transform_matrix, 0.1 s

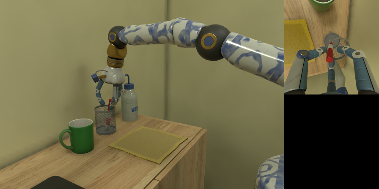R 758 -18 122, 22 1 -98, 81 -55 17, 33, tips 0 -24 146, 21 12 147, -21 12 146. Camera 186 637 389, 52 -81 -26, -84 -54 -1
matrix: 0.537 0.815 0.218 0.758 0.833 -0.553 0.014 -0.018 0.132 0.175 -0.976 0.122; gripper: 0.033; thumb: 0.000 -0.024 0.146; index: 0.021 0.012 0.147; middle: -0.021 0.012 0.146

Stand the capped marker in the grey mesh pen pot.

matrix: 0.529 0.802 0.277 0.753 0.833 -0.552 0.010 -0.017 0.161 0.226 -0.961 0.134; gripper: 0.041; thumb: 0.000 -0.029 0.146; index: 0.025 0.015 0.146; middle: -0.024 0.014 0.146
